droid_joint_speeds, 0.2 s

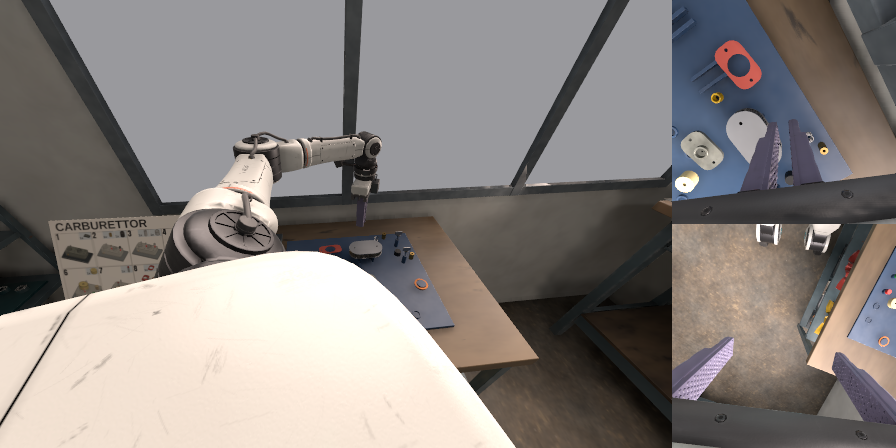R joints 132 5 -104 69 132 -97 61, 441 5 423, 0 0 -100, 0 100 0, 128. L joints 55 82 -59 71 87 -85 -51, 391 630 119, 0 0 -100, 62 78 0, 14. Torso joints 384. Base. Head 70 38. Camera 100 81 586, 27 74 -61, 94 -34 0

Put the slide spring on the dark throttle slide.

[0.00, 0.00, 0.00, -0.01, 0.00, 0.00, 0.00, 0.00, 0.12, -0.27, 0.05, -0.28, -0.17, -0.12, 0.04, 0.81, 0.000, 0.000, 0.000, 0.00, 0.00, 0.00]
